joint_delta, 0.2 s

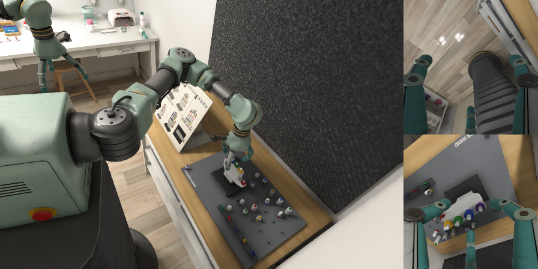R joints 90 30 103 116 69 92 49, 134 -605 151, -1 -2 -100, 73 -69 0, 79, tips 0 -48 146, 41 24 146, -41 24 146. L joints 110 10 -97 88 -104 106 -47, 482 -14 336, 0 0 -100, 0 -100 0, 142, tips 0 82 147, 71 -41 147, -71 -41 147. Torso joints 407. Base. Camera -326 -276 820, 65 -26 -71, -27 -96 11

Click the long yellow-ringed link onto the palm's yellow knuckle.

R553531442501443508463478t500511500i491494500m510494500 L500500500501500500501500 B500500500
